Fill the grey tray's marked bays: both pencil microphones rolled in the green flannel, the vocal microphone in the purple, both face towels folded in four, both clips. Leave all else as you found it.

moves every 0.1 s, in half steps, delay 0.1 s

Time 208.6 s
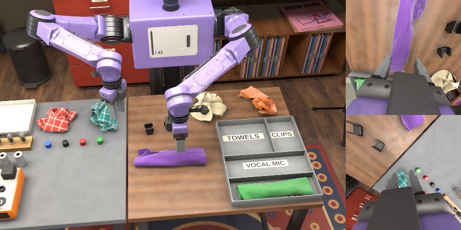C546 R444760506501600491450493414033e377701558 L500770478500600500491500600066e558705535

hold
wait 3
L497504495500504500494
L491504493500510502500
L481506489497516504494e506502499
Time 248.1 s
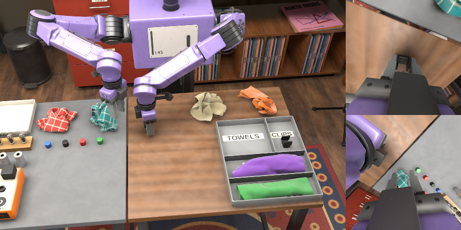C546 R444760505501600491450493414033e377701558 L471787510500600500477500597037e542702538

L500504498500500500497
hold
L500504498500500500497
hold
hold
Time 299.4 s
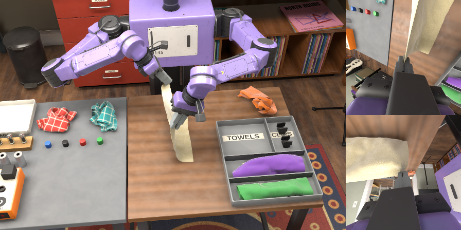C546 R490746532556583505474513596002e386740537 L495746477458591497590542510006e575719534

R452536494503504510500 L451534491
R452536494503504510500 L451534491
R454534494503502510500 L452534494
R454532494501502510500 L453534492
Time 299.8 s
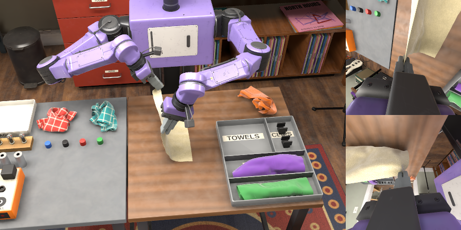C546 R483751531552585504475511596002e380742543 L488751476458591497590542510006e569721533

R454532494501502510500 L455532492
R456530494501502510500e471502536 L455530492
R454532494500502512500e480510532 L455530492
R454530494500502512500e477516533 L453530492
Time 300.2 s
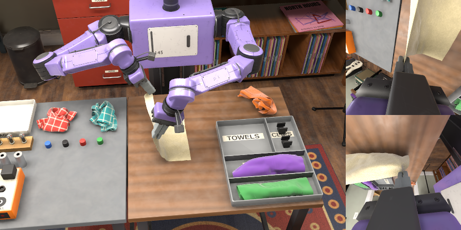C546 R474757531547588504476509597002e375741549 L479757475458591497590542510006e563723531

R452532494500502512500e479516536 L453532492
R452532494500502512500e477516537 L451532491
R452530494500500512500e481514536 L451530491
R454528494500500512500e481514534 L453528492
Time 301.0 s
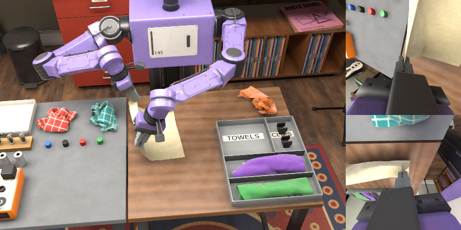C546 R460765529536593503477506597002e371748558 L465765474458591497590542510006e548727531

R492508497 L489508492
hold
hold
hold
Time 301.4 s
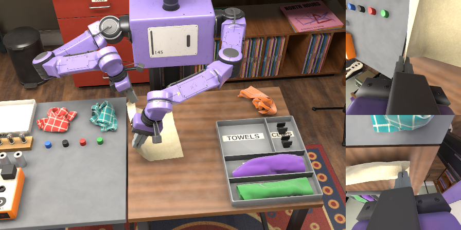C546 R458766529533594503476505597002e370748559 L462767474458591497590542510006e545727531

L499502496
hold
L501500496
R502500498 L507500495
R506498499500500502500 L515496496
R514494498499500504500 L527494498500502502500e547498496
R520492499499500508500 L534490499499502504500
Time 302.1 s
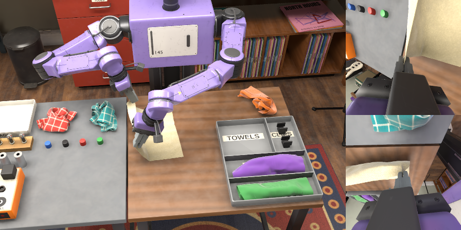C546 R458766529533594503477505597002e371748559 L464766474458591497590542510006e547727531

R525490497499500510500 L542490502
R527490498498498512500 L544490502499502504500
R528494500498498512500 L544494502499502504500
R530498502498496512500 L544498502499502504500
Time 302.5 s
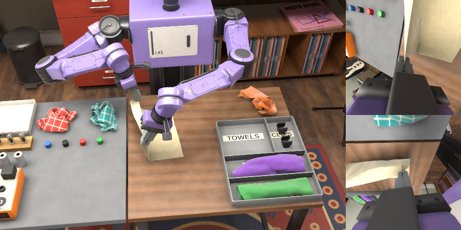C546 R462764529527596502476504597002e375748552 L471764475456590496589544508006e555727531

R532502502497492510500 L542502502499504504500
R536506503497488510500 L544508502
R540512503497484510500 L544512502499504504500e559510508
R544516504497482510500 L544516504e559512510
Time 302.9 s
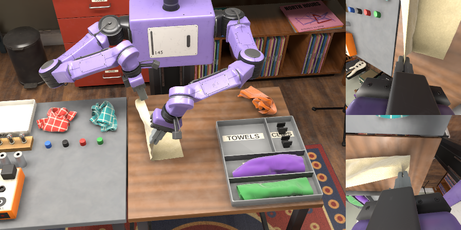C546 R468764530521598502471505596002e381747544 L478764476454589496588546507006e564728531

R546518504497482510500 L546520502497502504500e559514510
R546520504497480510500 L544522504497502504500e559512514
R544522506496480512500 L542524504497502504500e556514516
R540524505497480510500 L538524503499502504500
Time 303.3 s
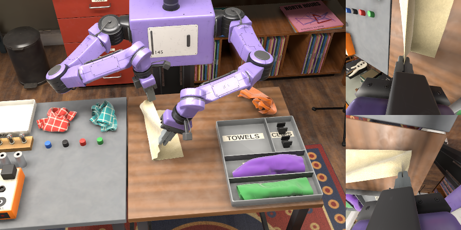C546 R475767531515599502460504592002e389747536 L486767477452588495587548505006e573731533

R536524505497482510500 L532524502499502504500
R530526502497482508500 L530526502499504504500
R528530502497482508500 L526530502499504506500
R526534502497480506500 L524534501499504506500
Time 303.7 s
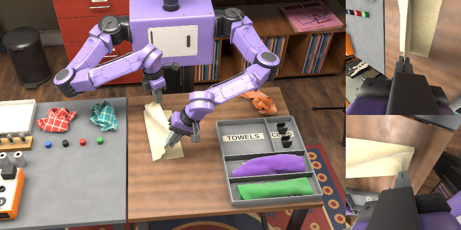C546 R481771533509600501450504587002e397748531 L491770478450586496586550503006e579734535

R526538502499480506500 L524538501497504508500
R524540501499480506500e531522492 L522538501497504508500
R522540503499482506500e531522494 L522540501497504506500
R520538501499482506500 L520538501497502506500
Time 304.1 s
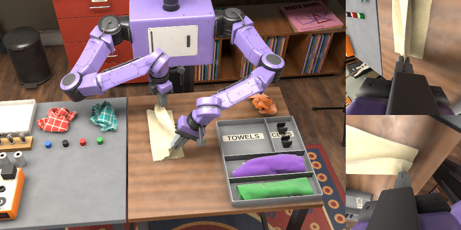C546 R485777533505600501440502580002e403751529 L495776479446584495584554501006e584738537

R516536502499484506500 L516536500497502506500
R512530500499488504500 L512530500
R510524499499490504500 L508522499499502504500
R506516499
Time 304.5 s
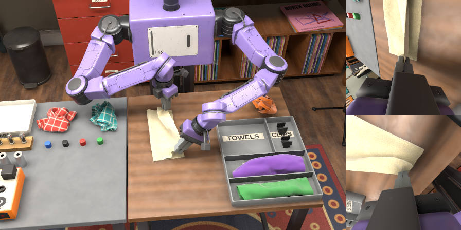C546 R488782534501600501433500575002e407756529 L498781480444582495583556499006e588742539

L503510496
hold
L501504496
hold
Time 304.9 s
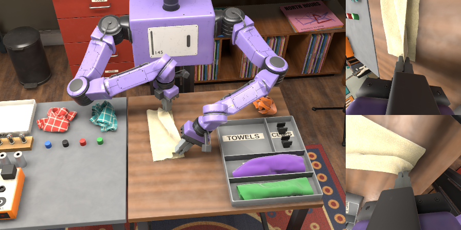C546 R488783534501600500432500573002e408756529 L499783480443582495582557498006e589743540

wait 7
R503504496 L501504496500500502500
R505506497500498500500 L503506496
R506510497500496500500 L505510497499500506500e518512513
R508512499 L506512497499500508500
R510514499500496500500 L508514497499500510500
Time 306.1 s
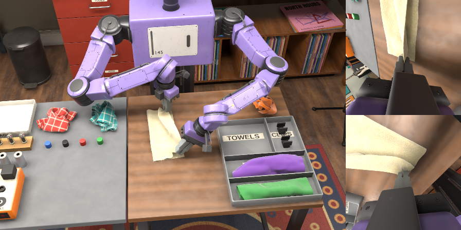C546 R489783534501600500432500573002e409757529 L499783480442582495582558498006e589744540

R512516498498494500500 L508514497499500510500
R510516497 L508516497501500510500
R510514497500494500500 L506514497501500510500
R508512497500496500500 L506512497
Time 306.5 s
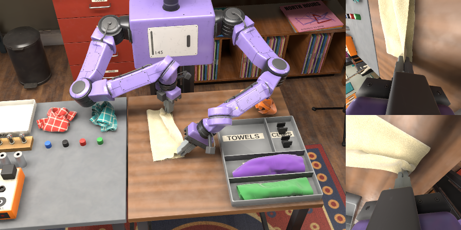C546 R490786534501600500430501571002e411759529 L500785480437578494578563498006e591747542

R506510497 L505510497499502506500
hold
hold
L501504496500500500500
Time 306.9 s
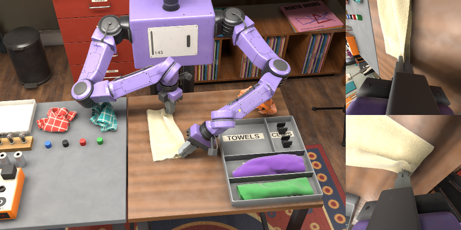C546 R492787534501600500428501570002e412760529 L501786480435576494576565497006e592749543

hold
hold
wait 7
R502502498500500502522 L504498499500500500510
R502502500502498502525 L508492499502498500512
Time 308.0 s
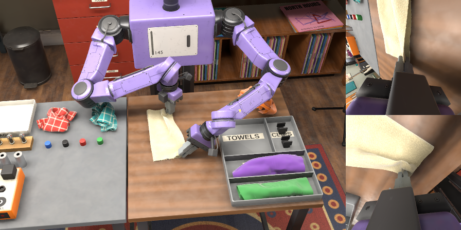C546 R492787534501600500428501570002e412760529 L501786480434575494576565497006e593749543

R502500500 L514488498
R500496498 L516486498
R501492496500500500500 L516486498
R501488496 L518484498
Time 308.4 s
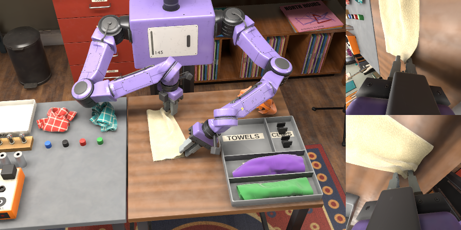C546 R492787534500600500428499569027e412759529 L503784480434575494575566498018e594748544

R500486498 L518484498
R498484498500500500503 L518484498500502500503
R498480498 L518486498
R498478498 L519486496
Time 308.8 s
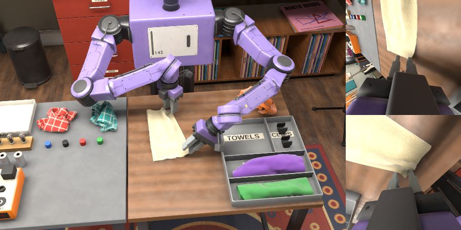C546 R492784534500600500428500569030e412757528 L506781480434575494575566498020e596746545

R498480498 L518486498
R498480498 L516486498
R498484498 L514490498
R498484498 L512492498e516496512
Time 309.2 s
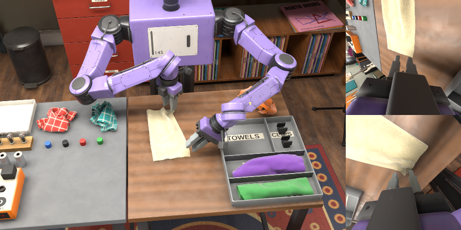C546 R491780534500600500428500569030e412753526 L509778481434575495575566497021e598745546

R500490498 L508496497
R501494496 L506498497
R501498496
hold
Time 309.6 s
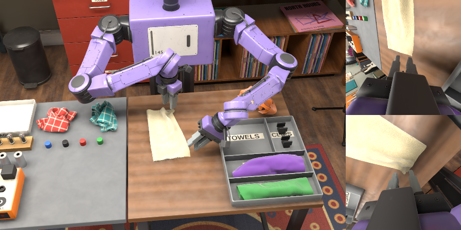C546 R491777534500600500428500569030e412750526 L511776481434575495575566498021e599745547

R500502498
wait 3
R500502498500502500500e502498498
Re500496498 L500502498500498498500
R498500498500506500500 L500500498502498498500
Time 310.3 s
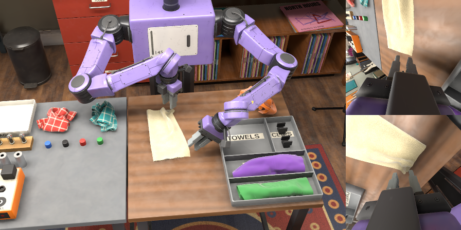C546 R491777534500600500428500570030e412750526 L511776481434575495575566498021e599745547

R497500495500510500500 L500500498502496498503
R493500495500514498500 L500500498504496499500
R493498495502516498500 L502500498504494499500
R491498495502520498500 L502500500504494499500
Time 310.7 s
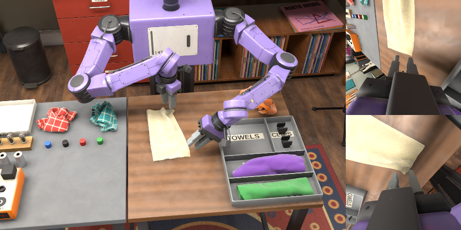C546 R490777534500600500432500573030e411750526 L511776481435576494576565500024e599744547

R491496495502522500500 L502498500504492499500
R489496494502526500500 L502498500506492499500
R487494494502528500503 L504496501506490497500
R485494494502532498500 L504496501508490497500
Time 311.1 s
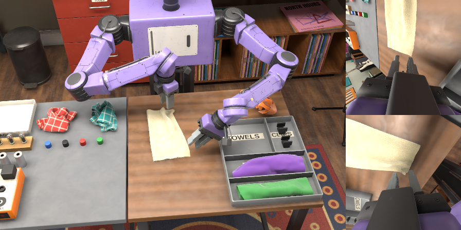C546 R489776533500600501441499581030e409748526 L512775481436577494577564505024e600743547

R485494494500534498500 L504496501508490497503
R485494494500536498500 L504496503508490497500
R483492494502538500500e475478505 L504496503509488495500
R483492494502540498500e475476507 L504496503509486495500
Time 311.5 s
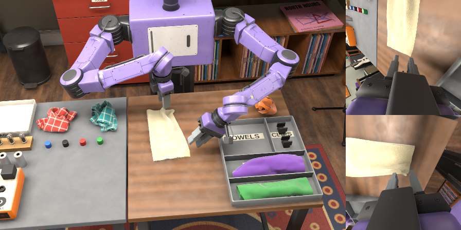C546 R486774533501600501461499592033e405745527 L512774482438578493577562513027e600741547

R483492492502542498503e475474507 L504496503509486495500
R481492491502544498500e473472508 L503496505511486495500
R481492491502544498500 L503494505511486495500
R481492491502544498500 L503494505511486495503
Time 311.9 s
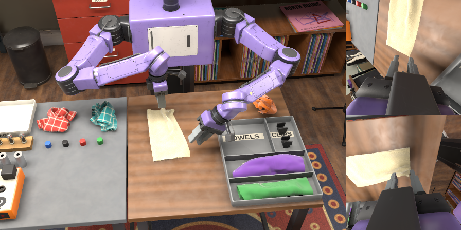C546 R482772532503600502485498599036e401742528 L513773483441580493577559523027e601739547

R481492491502546498500 L503494505511486495500
R481492491502548498500 L503496505511484495500
R481492491504548499500 L505496505513484496500
R481492491504548499500 L505496505511484495500
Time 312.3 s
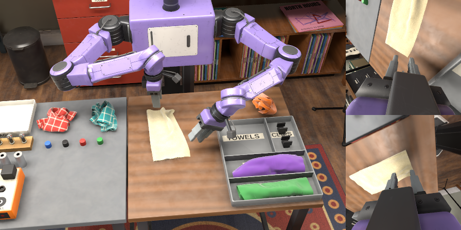C546 R479771531504600502508498600036e396738530 L513771485443582493577556532030e601737547

R481492489502548500503 L503496505513484496503
R483492490502548500500e478476513 L503496506511484495500
R483494490502548498500 L503496506513484496500e509484507
R483494490502548498500 L503496506511484493500
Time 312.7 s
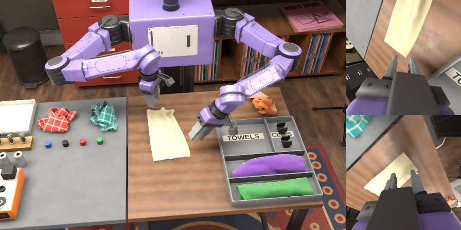C546 R476768529505600502539496592039e392734532 L514770486447584493574551544033e602734547

R483494490502548498500 L503498505513484494500
R485494490502548498500 L503496505511484495500
R487496490502546498500 L503498506513484496503
R487496490502546498503 L503498506511484495500
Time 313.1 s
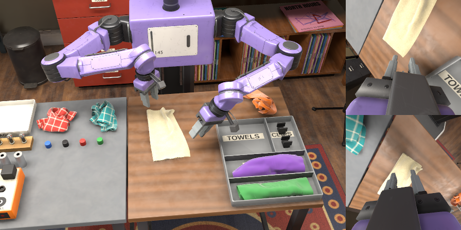C546 R473767528507600502564494577039e388732535 L515769488450586494571545554035e602732547

R487498490502544498500 L501500506511484495500
R487498490502542498500 L501500506511484495500
R489500490502540498500e486486514 L501500506511484495500
R493500489502540500500e486490510 L501500506511486495500
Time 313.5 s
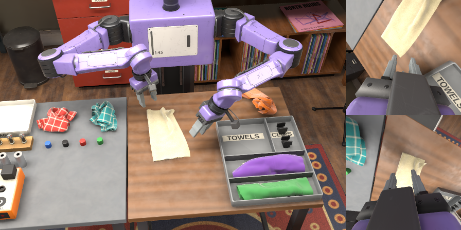C546 R471766527508600501579493560042e385729537 L515769489452588495567540563036e602730547

R495500489502538500500 L501504506511486495503
R495502489504538499500 L501504506509486495500
R495502489506536499500 L499502506508484497500
R495504489506538499500 L497502508506482497500
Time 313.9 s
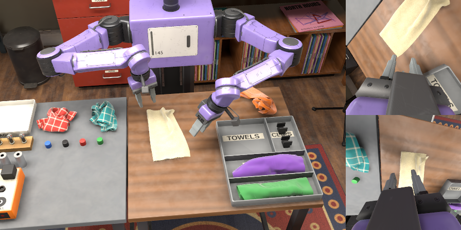C546 R470766525509600501592491538042e384728539 L515768491456589496561534571039e601728547

R496504487506538499500 L495504507506482497500
R498504486506540499500 L495504507507480495500
R496504485506540499503 L493504509507480495500e507488507
R496504483506542499500 L490506511509480495503
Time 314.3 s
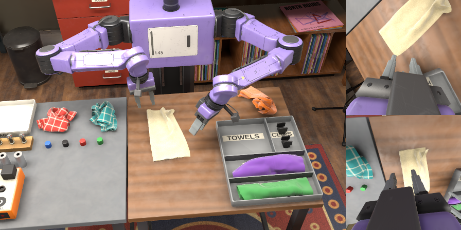C546 R469766524510600502598490519042e383727540 L515768492458590494555530578039e601726547

R496504481506542499500 L490504511509480495500
R498506482508544499500e493494507 L490506511509478495500
R499506480508544499500e495496505 L488504511509478495500
R499508480508544499500 L486504512509478495500
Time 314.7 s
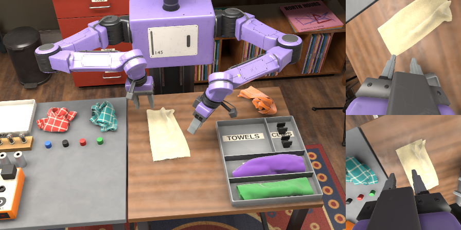C546 R468767521511599504599489490045e383725540 L513769495462592494544524586042e601724547

R499506480506544499500 L486504512509478495500
R499508480506544499500 L486506512507478495500
R499506478506544499500 L486506512507476495503
R499506478508544499500 L486506514509476495500
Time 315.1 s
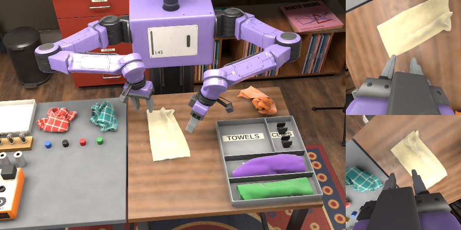C546 R468767518513599505593490465045e383725540 L511769497465593493533519592042e599721546

R499508478508544499503 L486504514509478495500
R499508478506542499500 L484504514509478495500
R499508478506542499500e493498507 L484504514509478495500
R499506476506542499500 L484504514509478495500
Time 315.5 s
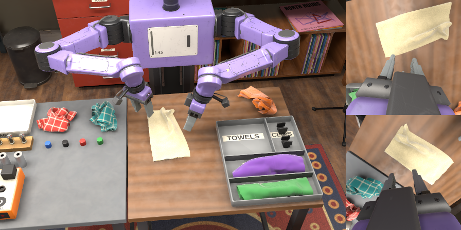C546 R468768515514599505582491444048e382724541 L509770500468595493522515596045e597718546

R499508478506542499500 L484506514509478495503
R499506478506540499500 L484506512507478495500e490480499
R499508478506538499500 L484506512507480495500e490482499
R501508478506536499500 L486504512507480495500
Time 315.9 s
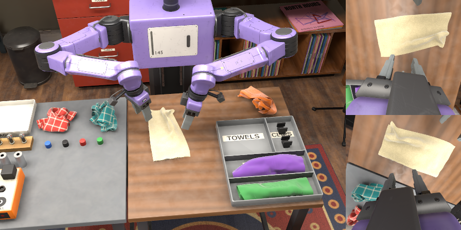C546 R467769511516599505564493424048e383724541 L506770503473596493508509599048e595715544

R501508478506536499500 L486504512506482497500
R501506478506534499500 L486504510506482497500
R499506480504532499500 L485504510506484497500
R500506482504530499500 L486504510506484497500
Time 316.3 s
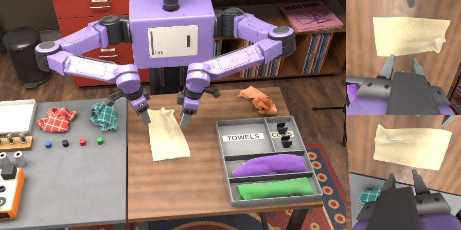C546 R467770508518598505547496412048e383723540 L503770505475597494497505600048e592713543

R498506482504528499500 L486506510506484497500
R500506484504524499500 L489504509506486497500
R500506486504522499500 L489504507505488497500
R500506486504520501500 L491504505505490497500
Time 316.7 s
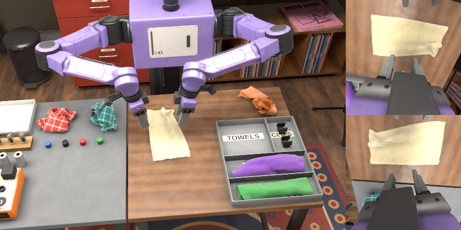C546 R467770505520598504532498405048e383723540 L501771507478597495488502599048e589711543

R500506488504518501500e493502505 L491504505504490499503
R502504488502514500500 L494504503502492498500
R501504490502512500500 L494502503502494500500
R501504492 L496504501502496500500e501494504
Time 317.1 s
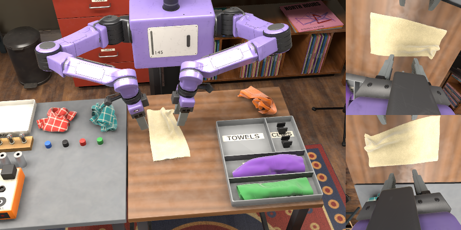C546 R467771504520598504522500403048e383723540 L500771509479598496483500599051e587709542

R501504494500506500500 L496502501502496500500e501494504
Le501494504
hold
hold
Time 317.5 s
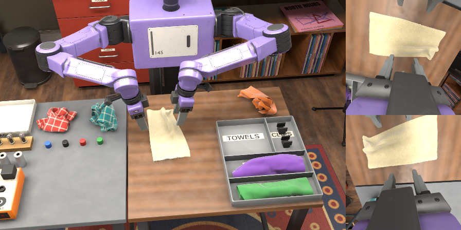C546 R467771503520598504519500402048e383723540 L499771509479598496481500598051e587709542

R504506499 L497508495500502500500
R510512501502502498500 L493512495500502500497
R518520504502504498500 L487522494500504500500
R524528505502506498500 L483528494500506502500
R529534506500506498500 L479534493500506502500
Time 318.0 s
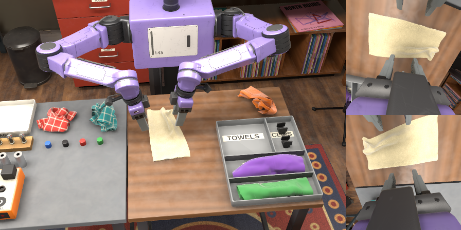C546 R469772504521598504518500402048e384724539 L498772509480598497482500598048e586710541

R531538506501506496497 L479538493498506502500
R527540506 L478540495498506502500
R520540505500504498500 L482540496e491518491
R514542502 L488542496e497518494
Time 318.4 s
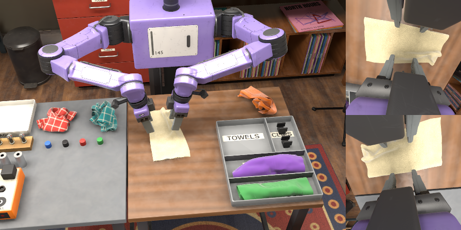C546 R473777505522598504515500401045e386725537 L495777508479598497485500599048e583713539

R510542499 L493542495
R506540499 L497538495
R502534498 L496532497
R500522498 L498522498
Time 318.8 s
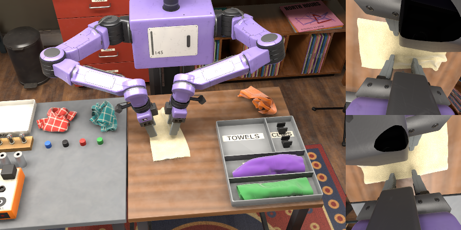C546 R475784506522597503514500401045e387728536 L493784508478598497486500599048e582717537

hold
L500506498500500500497
hold
hold
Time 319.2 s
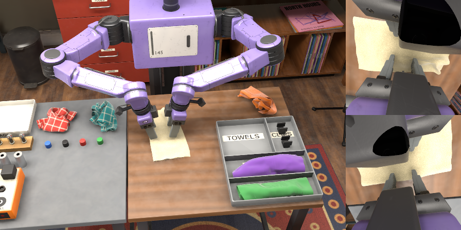C546 R475787506522597503514500401045e387729536 L493787508478598496486501599045e582718537

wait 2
R503506496 L501504496
R506510497 L499508494
R508514499 L499512494
R506512499 L499514496
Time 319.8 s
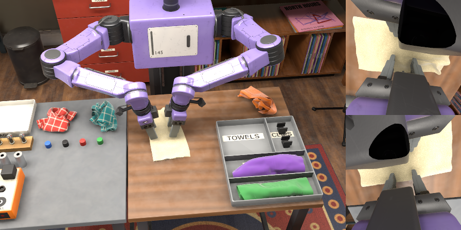C546 R476787506522597503514500401045e387729536 L493787508478598496486501599045e582718537

R504512499 L498512498
R502510498 L498510498
R502510498 L498510498
R503510496
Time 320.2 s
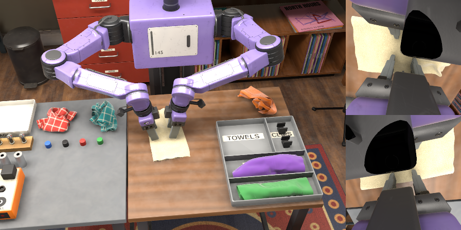C546 R476789506522597503514500401045e388729536 L493788508478598496486501599045e581718537

R503512496
hold
R501510496502500500495 L498510498502500500496
R501508496
hold
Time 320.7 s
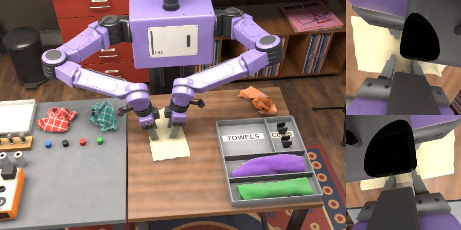C546 R477789506522597503514500401041e388729535 L493788508478598496486501599042e581718537

hold
R501510496500500498496 L499508496500500500495
hold
hold
